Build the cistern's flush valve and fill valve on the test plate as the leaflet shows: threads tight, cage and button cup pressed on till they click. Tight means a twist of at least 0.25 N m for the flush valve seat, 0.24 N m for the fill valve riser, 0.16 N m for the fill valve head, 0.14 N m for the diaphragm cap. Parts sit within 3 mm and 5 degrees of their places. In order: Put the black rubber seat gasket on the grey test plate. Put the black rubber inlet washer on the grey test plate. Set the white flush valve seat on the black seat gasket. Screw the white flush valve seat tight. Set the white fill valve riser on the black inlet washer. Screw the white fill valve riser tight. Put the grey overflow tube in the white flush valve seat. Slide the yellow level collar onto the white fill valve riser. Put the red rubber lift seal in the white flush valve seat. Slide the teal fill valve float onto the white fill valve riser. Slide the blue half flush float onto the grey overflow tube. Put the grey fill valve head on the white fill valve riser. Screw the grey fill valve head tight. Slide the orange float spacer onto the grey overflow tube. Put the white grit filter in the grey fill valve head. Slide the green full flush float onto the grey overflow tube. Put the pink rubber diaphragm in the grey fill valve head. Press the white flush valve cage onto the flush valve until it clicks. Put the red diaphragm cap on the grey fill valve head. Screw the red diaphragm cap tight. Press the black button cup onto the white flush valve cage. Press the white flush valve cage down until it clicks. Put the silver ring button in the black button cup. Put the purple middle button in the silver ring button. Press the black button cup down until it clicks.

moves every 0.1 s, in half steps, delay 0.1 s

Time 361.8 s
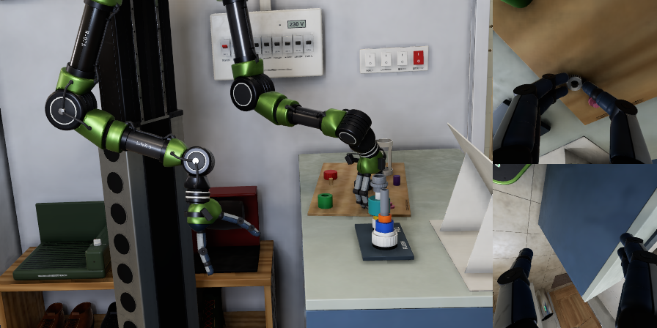C515 R480656631555583496578450538126t500425646i512574647m488574647e386565654 L578648687499600499578501563017t500519645i512484647m488485647e499573729

Lt500501500i500499500m500505500
Li500499500m500505500
Lt500497499i500503499m500502499
Lt500492497i500506498m500503498
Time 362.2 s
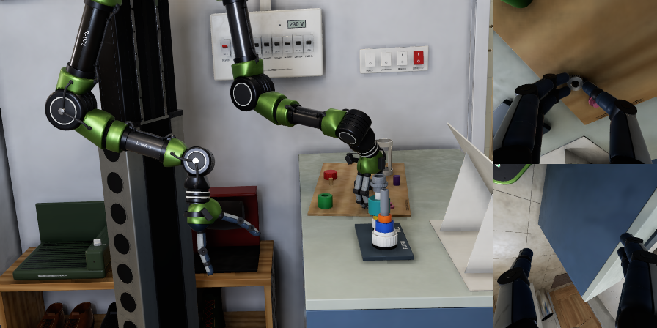C515 R480656631555583496578450538126t500425646i512574647m488574647e386565654 L578648687499600499578501563017t500520645i512484647m488487647e499573729

Lt500494499i500505499m500501499
Lt500495499
Lt500495499m500503499
L499498501i500505498
hold
L499498501
L499496501
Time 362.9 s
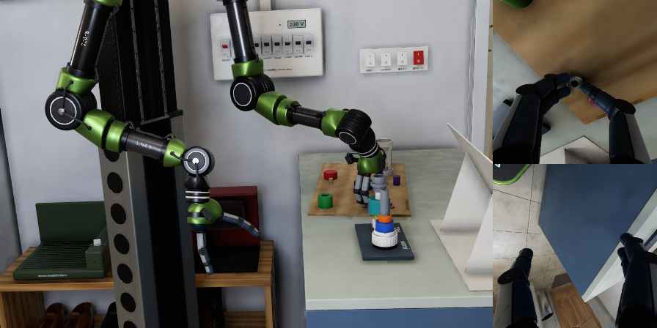C515 R480656631555583496578450538126t500425646i512574647m488574647e386565654 L578648687499600499578501563014t500517645i512485646m488487646e499573729

hold
L499496501
L499496501m500503499
L499496501t500497499
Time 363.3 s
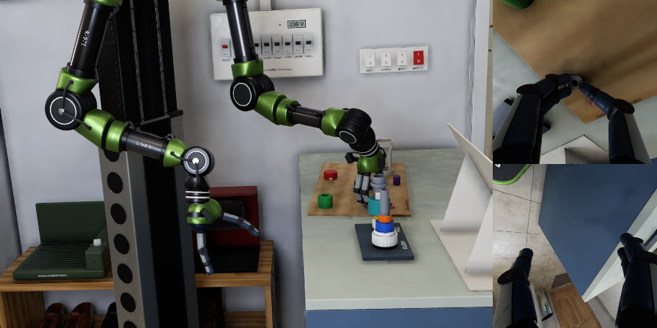C515 R480656631555583496578450538126t500425646i512574647m488574647e386565654 L578648687499600499578501563010t500515644i512487646m488489646e499573730

L499494501
L499494501t500497499i500503499m500502499
L499490501i500502500
L499478501t500501500i500501500m500499500
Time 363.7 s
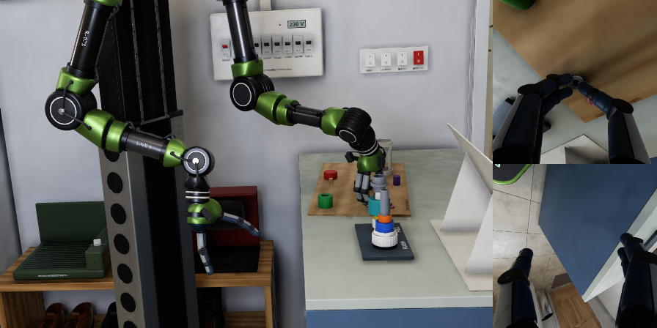C515 R480656631555583496578450538126t500425646i512574647m488574647e386565654 L578647687499600499578501563006t500513644i512489645m488490645e499573730

L499462499t500499500m500501500
L499440490i500502500
L498420476t500498500m500502500
L500402460t500497499i500503499m500503499
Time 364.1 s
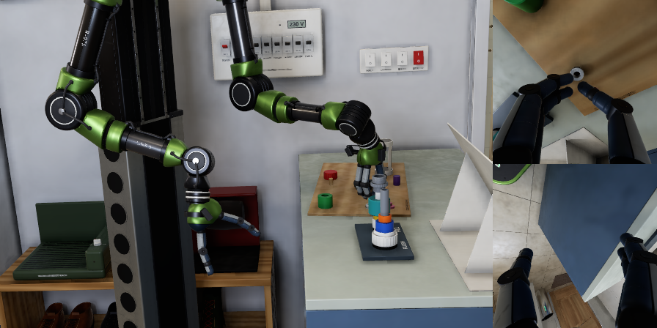C515 R480656631555583496578450538126t500425646i512574647m488574647e386565654 L578639686499600499578501563004t500512644i512490645m488491645e498573730

L498392445t500499502i500502501m500502501
L497390432501500499500t500499502i500502501m500502501
L497400432t500499502
L498430451t500496501i500504501m500503501
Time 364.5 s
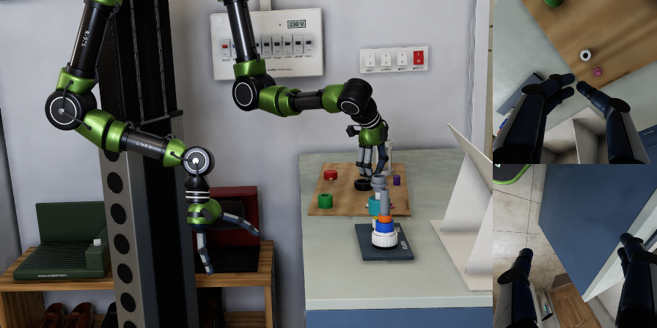C515 R480656631555583496578450538126t500425646i512574647m488574647e386565654 L578623676500600499578500563001t500511646i512492646m488493646e502572725

Lt500495500i500504500
Lt500498499i500501500m500501500
L499494499t500495497i500504498m500504498
Lt500492496i500506497m500507497
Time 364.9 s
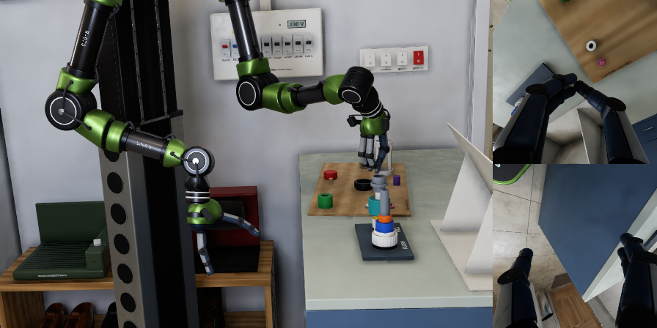C515 R480656631555583496578450538126t500425646i512574647m488574647e386565654 L578618673500600500578500563000t500507645i512495646m488495646e504572723

Lt500491496i500507497m500507497
L497508506t500495498i500503498m500504498
L497522511t500507501i500492501m500492501
L497540531t500519502i500481501m500481501
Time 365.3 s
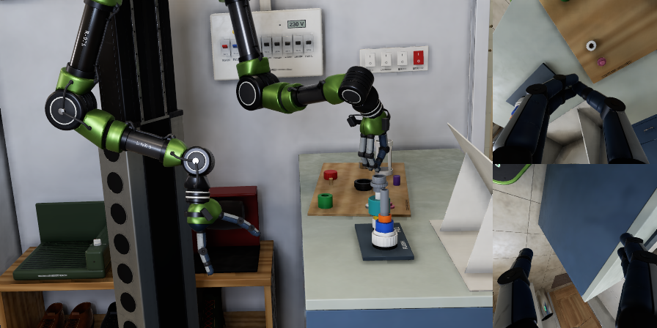C515 R480656631555583496578450538126t500425646i512574647m488574647e386565654 L578619673500600500578500563000t500505644i512495645m488496646e503572723

L499556555t500523502i500480501m500477501
L499566575i500483501
L500570579t500509500
L499568566i500495500
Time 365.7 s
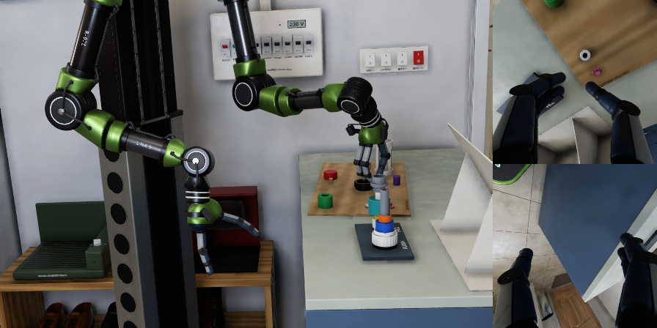C515 R480656631555583496578450538126t500425646i512574647m488574647e386565654 L578629683500600500578501563035t500527646i512475647m488474647e499573729

L500562542
L499550521
L500530508501500499500
hold
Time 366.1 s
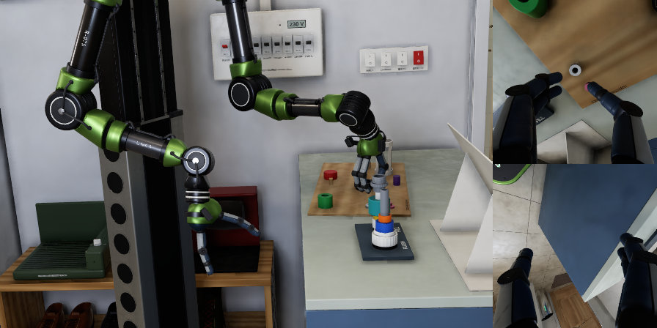C515 R480656631555583496578450538126t500425646i512574647m488574647e386565654 L578637688500600500578500563037t500528646i512473647m488473647e498573731

hold
hold
hold
L496510504499500501500
L496524504
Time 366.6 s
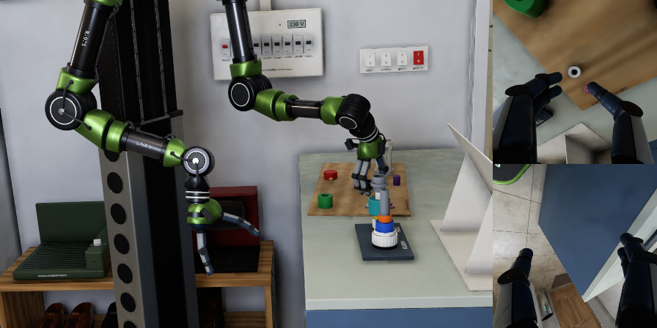C515 R480656631555583496578450538126t500425646i512574647m488574647e386565654 L578638688500600500578500563037t500528646i512473647m488473647e498573731

L494542506497500503500
L496552507
L497552506
L497546503
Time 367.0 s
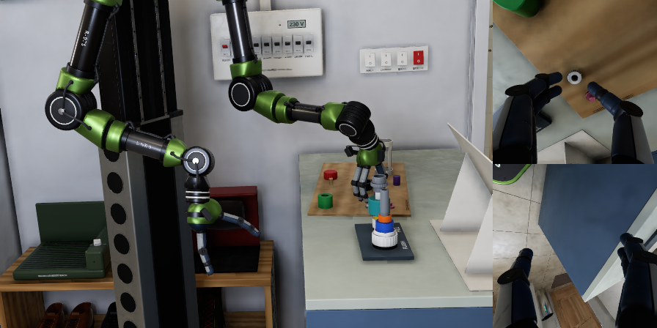C515 R480656631555583496578450538126t500425646i512574647m488574647e386565654 L577646689499600499578502563037t500528646i512473647m488473647e498573731

L499530501
hold
hold
hold
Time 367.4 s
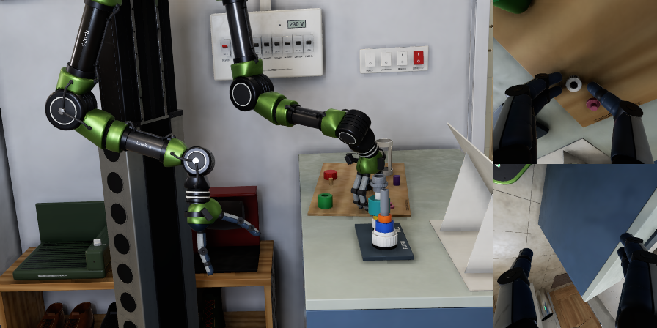C515 R480656631555583496578450538126t500425646i512574647m488574647e386565654 L578649689499600499578502563037t500527645i512473647m488473647e499573730

hold
L499498501
L499496501
L499494501
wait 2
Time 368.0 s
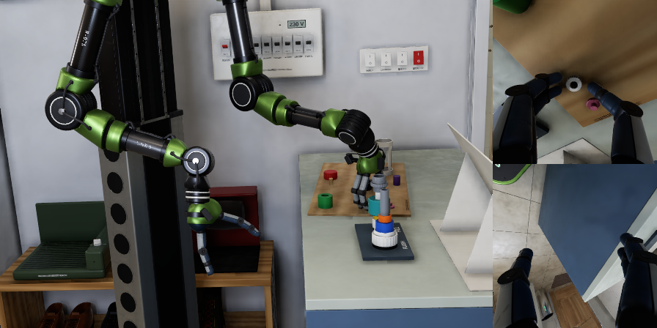C515 R480656631555583496578450538126t500425646i512574647m488574647e386565654 L578649689499600499578502563037t500528646i512473647m488473647e498573730

hold
hold
Lt500495500i500505500m500506500
hold
Lt500495500i500505500
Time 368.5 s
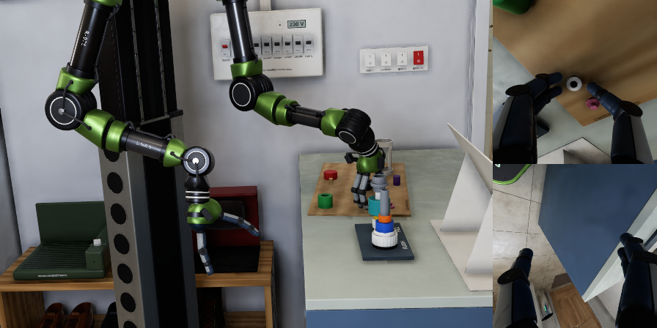C515 R480656631555583496578450538126t500425646i512574647m488574647e386565654 L578648689499600499578502563029t500524646i512477647m488477647e498573730

Lt500495500i500505500m500506500
Lt500495500i500505500m500506500
Lt500495500i500505500m500506500
Lt500495500i500505500m500506500
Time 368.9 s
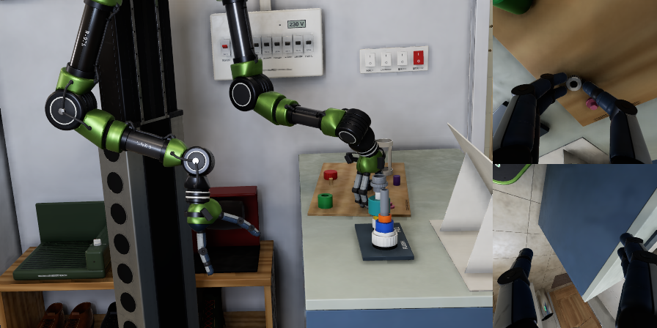C515 R480656631555583496578450538126t500425646i512574647m488574647e386565654 L578648689499600499578502563019t500519646i512482647m488483647e498573730

Lt500495500i500505500m500506500
Lt500499500i500505500m500501500
Lt500497499i500502499m500503499
Lt500494497i500503498m500505497
Lt500493497i500503498
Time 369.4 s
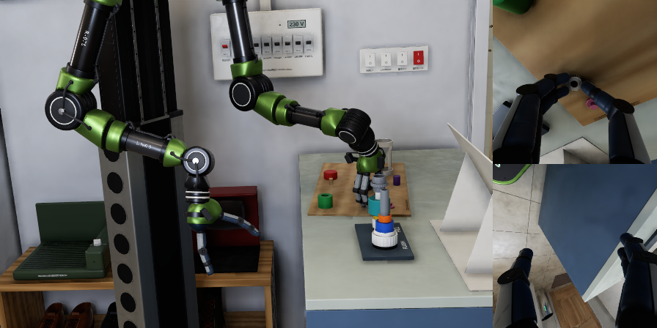C515 R480656631555583496578450538126t500425646i512574647m488574647e386565654 L578648689499600499578502563015t500517646i512484647m488485647e498573730

Li500504498m500505498
Li500504499
L497500500
Lt500497500
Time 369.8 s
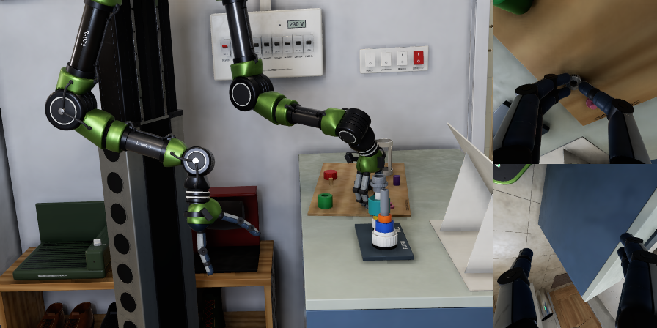C515 R480656631555583496578450538126t500425646i512574647m488574647e386565654 L578648689499600499578502563010t500514644i512486646m488487646e498573730

L499498501
hold
L499498501t500497499m500503499
L499498501t500496498i500504499m500504499
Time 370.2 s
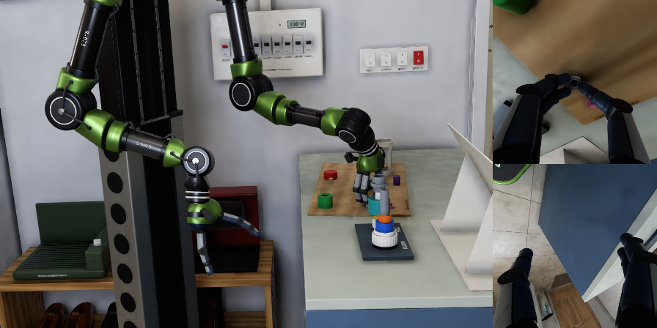C515 R480656631555583496578450538126t500425646i512574647m488574647e386565654 L578648689499600499578502563009t500513645i512486646m488488646e498573730

L499496501
L499496501t500495498i500505498m500505498
L499494501
L499490501
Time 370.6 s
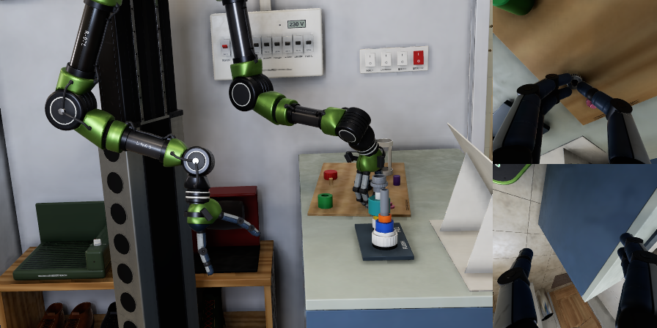C515 R480656631555583496578450538126t500425646i512574647m488574647e386565654 L577647689499600499578502563006t500512644i512487646m488489646e498573730

L499482501
L499472501i500504499
L497452494
L499430484
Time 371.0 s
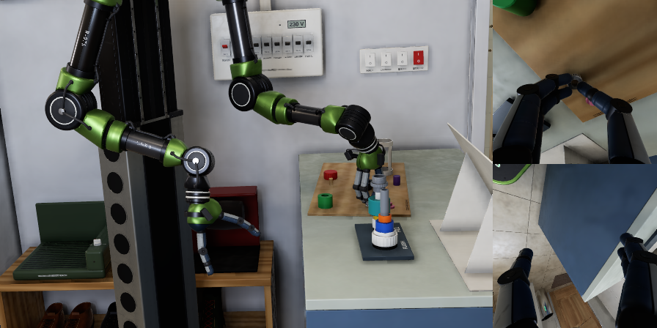C515 R480656631555583496578450538126t500425646i512574647m488574647e386565654 L577643689499600499578502563006t500512644i512487646m488489645e498573731

L497410469
L496396453
L496390439501500499500
L495388428
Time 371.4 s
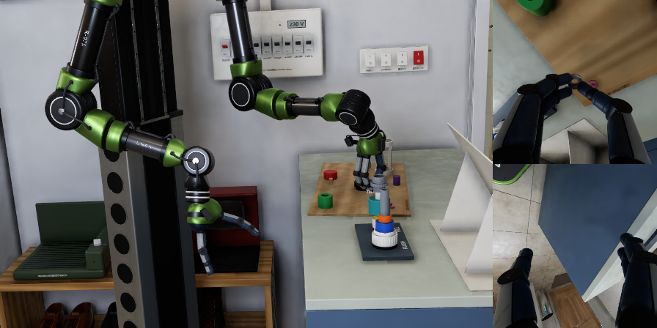C515 R480656631555583496578450538126t500425646i512574647m488574647e386565654 L577631684499600499578501563006t500512644i512487646m488489645e499573729

L495392419
L495396411
L494402404500500500500
L495410397
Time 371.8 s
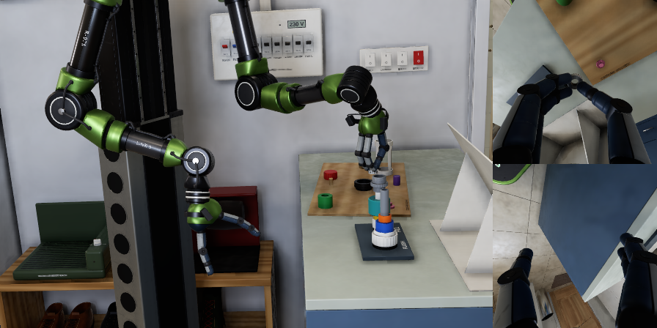C515 R480656631555583496578450538126t500425646i512574647m488574647e386565654 L577614671500600500578500563006t500512644i512487646m488489645e505571720

L495420391
L497434384
L497458387
L497484398
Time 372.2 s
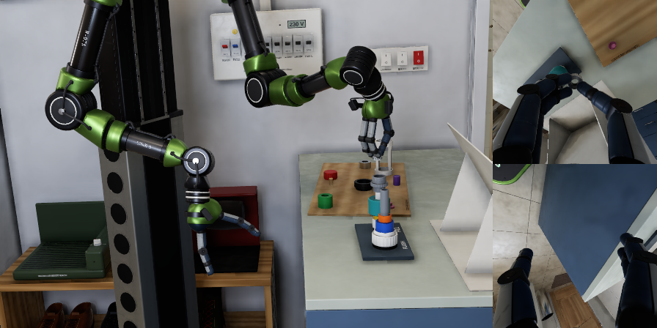C515 R480656631555583496578450538126t500425646i512574647m488574647e386565654 L577602651500600500578500563006t500512644i512487646m488489645e512566707

L498510422500500500500
L498526451
L500530475
hold
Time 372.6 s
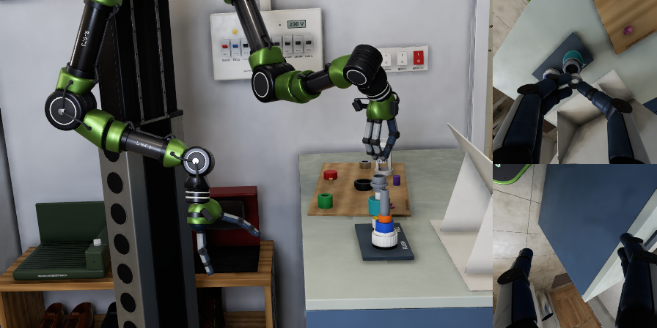C515 R480656631555583496578450538126t500425646i512574647m488574647e386565654 L576604641500600500578500563006t500512644i512487646m488489645e515562700

hold
hold
L499500501
hold
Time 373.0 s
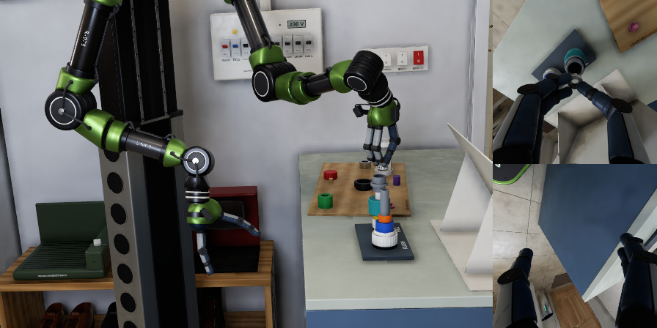C515 R480656631555583496578450538126t500425646i512574647m488574647e386565654 L577606640500600500578500563006t500512644i512487646m488489645e515562700

hold
L493506507
L489514514
L487524516
L487530513
L492530509
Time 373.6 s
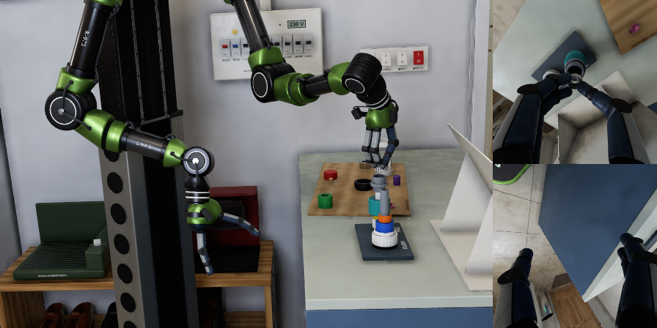C515 R480656631555583496578450538126t500425646i512574647m488574647e386565654 L575609642500600500578500563006t500512644i512487646m488489645e513564702

L494526506
L497518503
hold
hold
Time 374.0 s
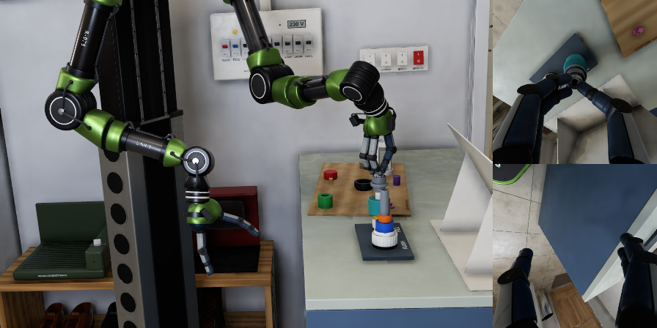C515 R480656631555583496578450538126t500425646i512574647m488574647e386565654 L575612642500600500578500563006t500512644i512487646m488490645e513564703

hold
hold
Lt500498499i500501499m500501500
Lt500509501i500492500m500491501
Lt500520502i500481501m500479502
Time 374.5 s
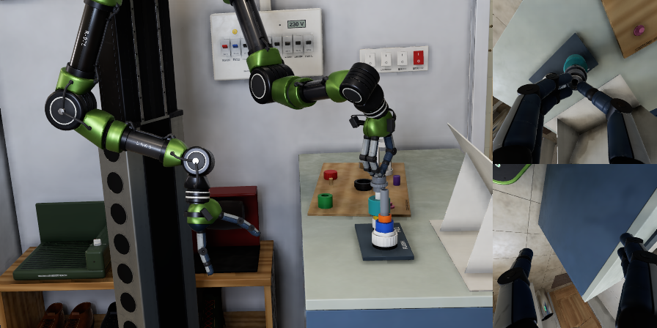C515 R480656631555583496578450538126t500425646i512574647m488574647e386565654 L575612642500600500578500563006t500512644i512487646m488489645e513564703

Lt500524502i500478501m500476501
hold
L500498503
hold
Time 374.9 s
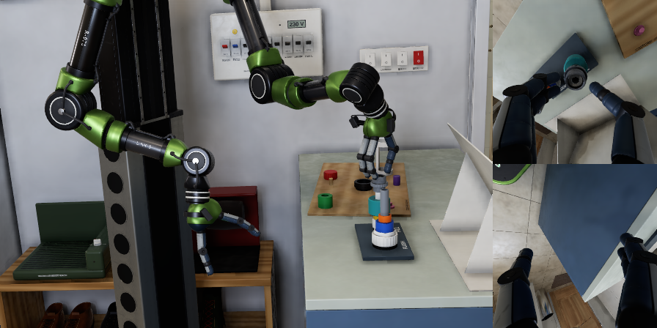C515 R480656631555583496578450538126t500425646i512574647m488574647e386565654 L574612642500600500578500563052t500535646i512466647m488466647e513564703

Li500499500
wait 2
L499490501
L497476503
L493462513
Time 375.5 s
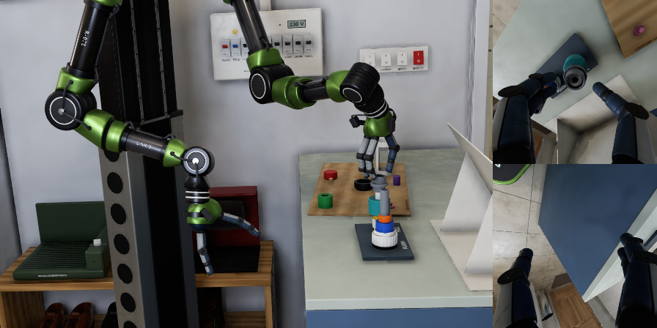C515 R480656631555583496578450538126t500425646i512574647m488574647e386565654 L575611642500600500578500563054t500536646i512465647m488465647e513564703

L483454531
L469460560500498500500
L455472588
L445490609501496501500
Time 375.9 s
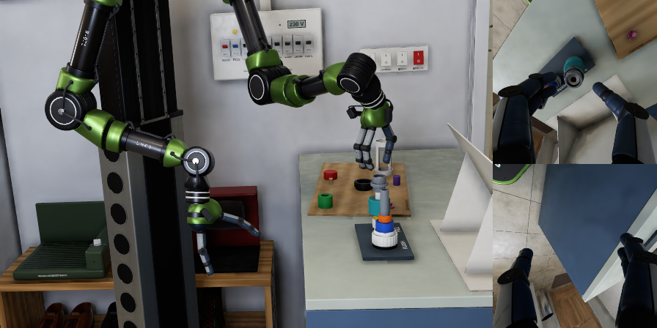C515 R480656631555583496578450538126t500425646i512574647m488574647e386565654 L572606647500600500577500563054t500536646i512465647m488465647e509567708

L440510620501494501500
L438526625501492501500
L438540622500492500500
L440552618500492500500
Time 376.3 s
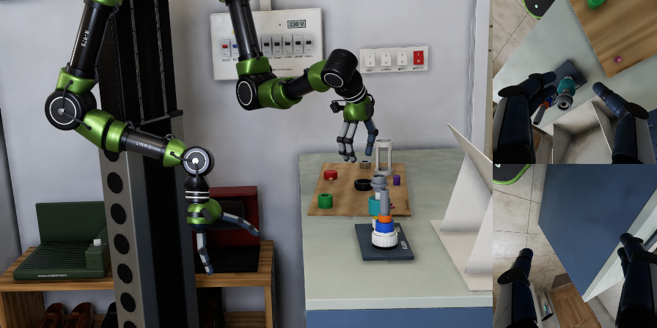C515 R480656631555583496578450538126t500425646i512574647m488574647e386565654 L563607665500600500575500566054t500536646i512465647m488465647e499572724

L442562612500492500500
L445570609
L447578605501494501500
L452582594500494500500
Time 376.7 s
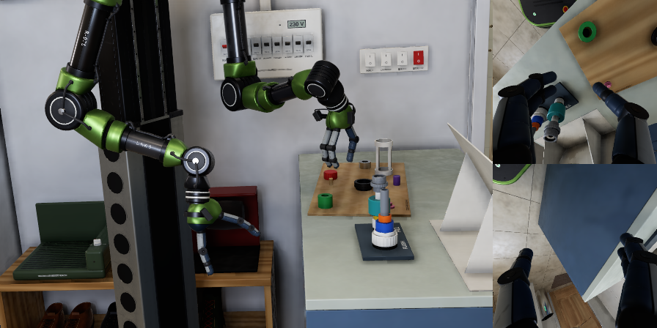C515 R480656631555583496578450538126t500425646i512574647m488574647e386565654 L554617683500600499573500569054t500536646i512465647m488465647e487574740

L459584578
L471576558501496499500
L482566535
L490548518
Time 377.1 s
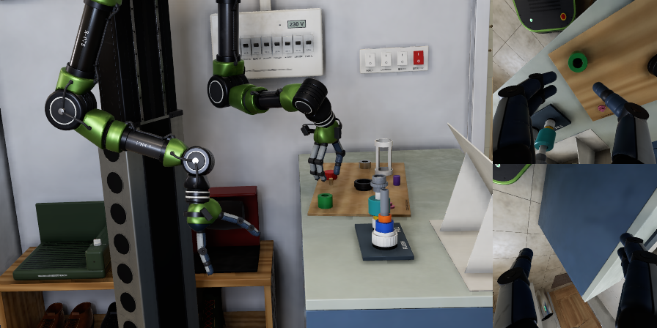C515 R480656631555583496578450538126t500425646i512574647m488574647e386565654 L548630695500600500571500570054t500536646i512465647m488465647e480573749

L496528507
hold
hold
hold
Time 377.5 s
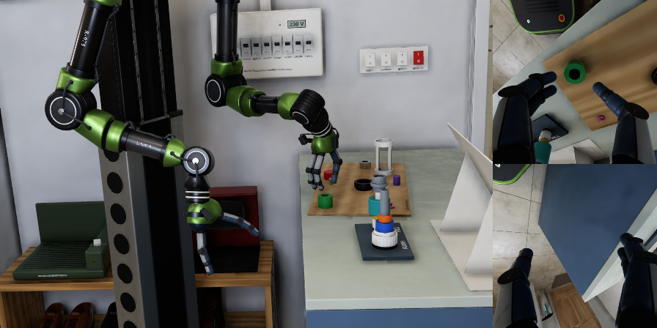C515 R480656631555583496578450538126t500425646i512574647m488574647e386565654 L548634696500600500571500571054t500536646i512465647m488465647e479573749

hold
L499512501
L497524503499500501500
L496540504
L497550503
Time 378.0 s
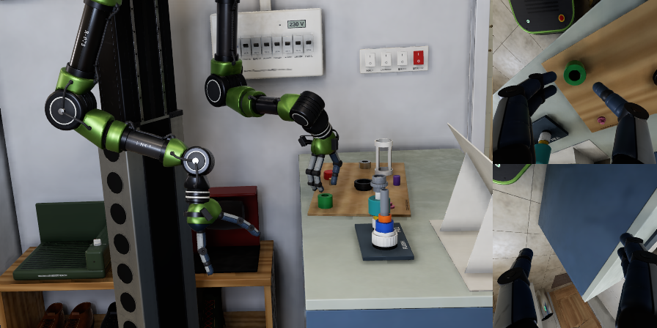C515 R480656631555583496578450538126t500425646i512574647m488574647e386565654 L547638696500600500571500571054t500536646i512465647m488465647e479573749

L497552503
L499546501
L499530501
hold
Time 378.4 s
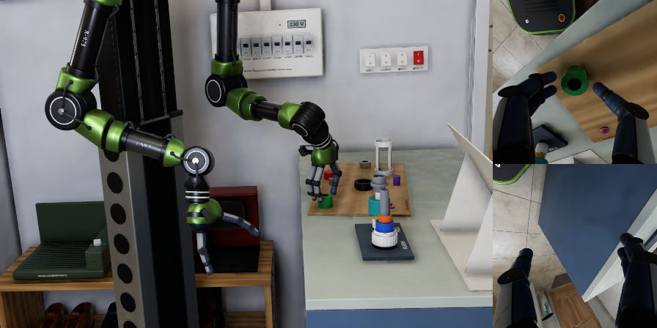C515 R480656631555583496578450538126t500425646i512574647m488574647e386565654 L547645697500600500571501571054t500536646i512465647m488465647e480573749

hold
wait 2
Lt500496500i500504500m500504500
Lt500495500i500505500m500505500
Lt500495500i500505500
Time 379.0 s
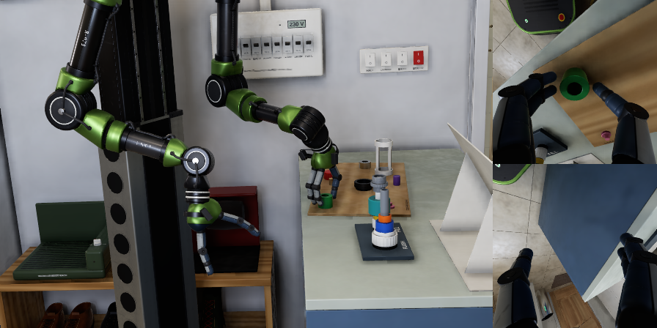C515 R480656631555583496578450538126t500425646i512574647m488574647e386565654 L547646697500600500571501571051t500535646i512466647m488466647e480573749

Lt500495500i500505500m500505500
Lt500495500i500505500m500505500
Lt500495500i500505500m500505500
Lt500495500i500505500m500505500
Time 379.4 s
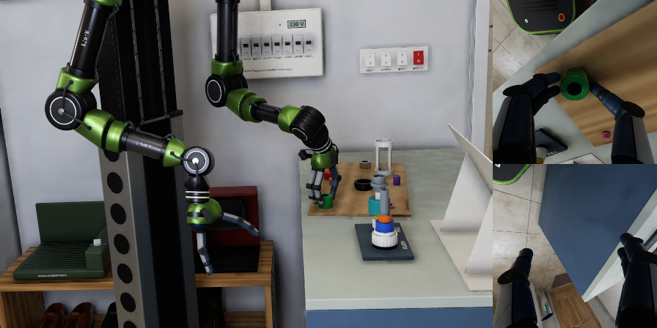C515 R480656631555583496578450538126t500425646i512574647m488574647e386565654 L547646697500600500571501571039t500529646i512472647m488472647e480573749

Lt500498500i500501500m500505500
Lm500501500
Lt500495498i500504499m500503499
Lt500490497i500507498m500506498
Lt500488496i500510497m500508497
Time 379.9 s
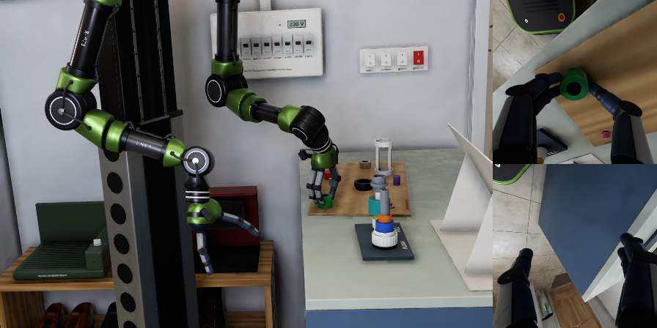C515 R480656631555583496578450538126t500425646i512574647m488574647e386565654 L547646697500600500571501571036t500527645i512473647m488474647e480573749

L499498501
L500484500m500508498
L500468500i500509498
L503450492
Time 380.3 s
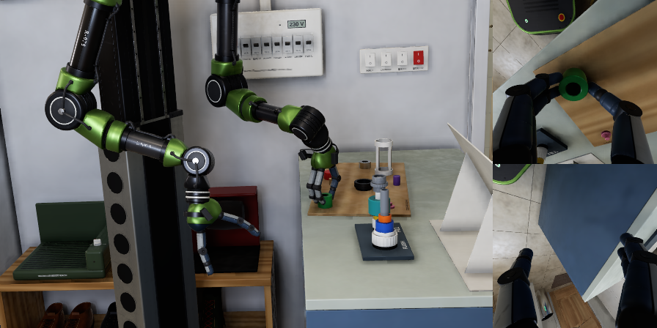C515 R480656631555583496578450538126t500425646i512574647m488574647e386565654 L547644697500600500571501571034t500525645i512474646m488474646e480573749

L504436479
L511424455
L518416431
L525414409
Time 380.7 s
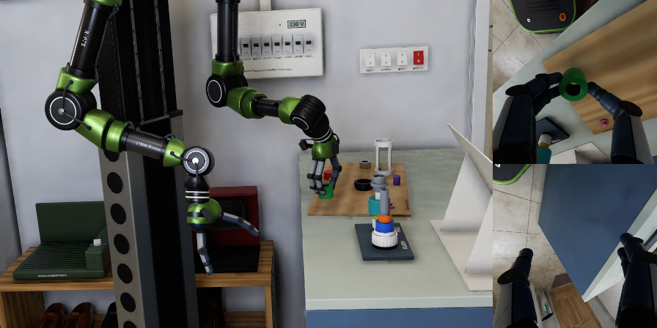C515 R480656631555583496578450538126t500425646i512574647m488574647e386565654 L548635693500600499571500571034t500525645i512474646m488474646e482573746

L529416397
L532418388
L533422387
L533426384
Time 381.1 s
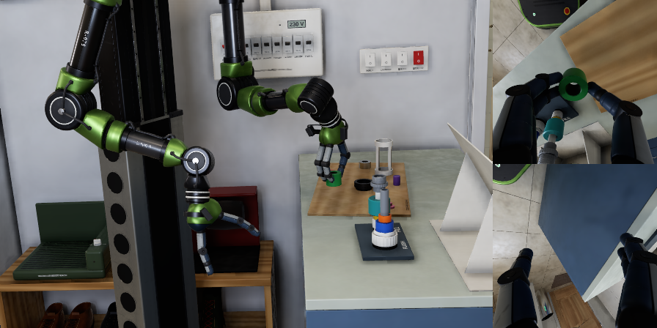C515 R480656631555583496578450538126t500425646i512574647m488574647e386565654 L553622676500600500571500571034t500525645i512474646m488474646e493574733

L536430384
L541436382497502497500
L545440381496504496500
L546442380496506496500
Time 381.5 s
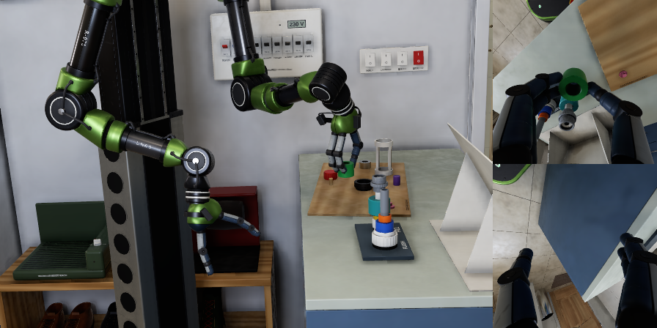C515 R480656631555583496578450538126t500425646i512574647m488574647e386565654 L560610656501600499571500570034t500525645i512474646m488474646e503570716

L546444380494504497500
L545446378
L543450377499498501500
L543458374503496503500
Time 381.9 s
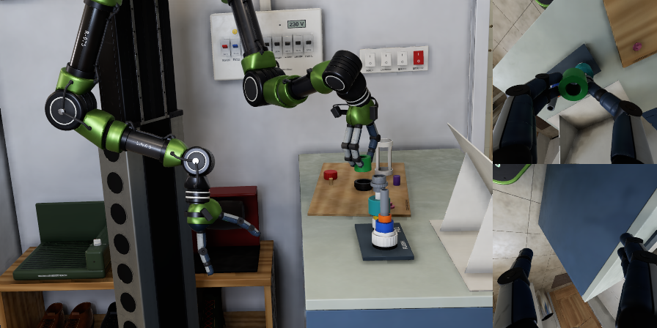C515 R480656631555583496578450538126t500425646i512574647m488574647e386565654 L566603639502600498572501569034t500525645i512474646m488474646e512563699

L542468375504496504500
L539488390503496503500
L534508409
L525526441
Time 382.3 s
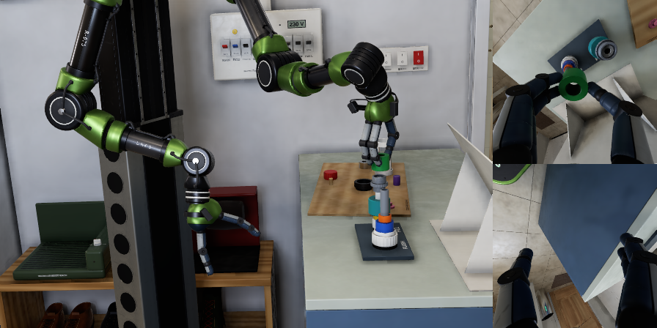C515 R480656631555583496578450537126t500425646i512574647m488574647e386565654 L574600617499600500571500571034t500525645i512474646m488474646e520549681

L514534469
L506528489
hold
L500506500
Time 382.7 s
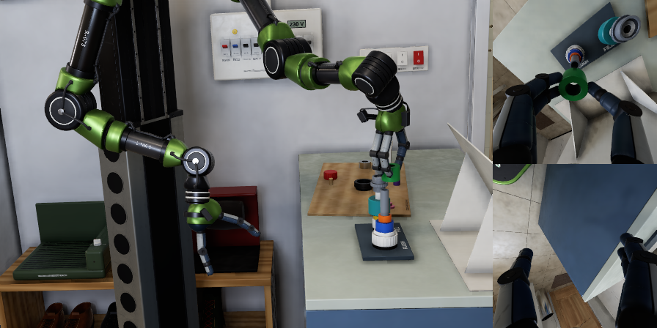C515 R480656631555583496578450538126t500425646i512574647m488574647e386565654 L576604613499600500571500571034t500525645i512474646m488474646e522544677

hold
hold
hold
hold
hold
